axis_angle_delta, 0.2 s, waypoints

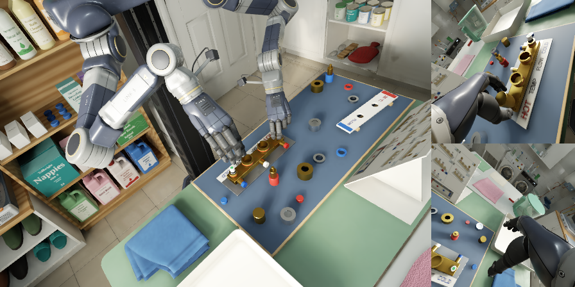R 493 -153 301, 0 0 -100, 100 0 0, 96, tips 15 -12 123, 21 106 124, 4 106 125, -13 107 122, -28 104 102. L 411 108 79, -1 0 -100, -76 65 1, 42, tips 15 -18 124, 24 -75 125, 7 -75 125, -10 -40 66, -22 -39 59. Base. Camera 894 -388 780, -62 33 -71, 64 73 -22

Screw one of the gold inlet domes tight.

right position: 0.0 -0.1 0.0
left position: 0.2 0.1 0.1; rotation: 0.03 -0.01 1.00 23.5; gripper: 4.3; thumb: 0.0 0.0 0.0; middle: 0.0 0.0 0.0; ring: 0.0 0.0 0.0; little: 0.0 0.0 0.0
base: 0.0 0.0 0.0
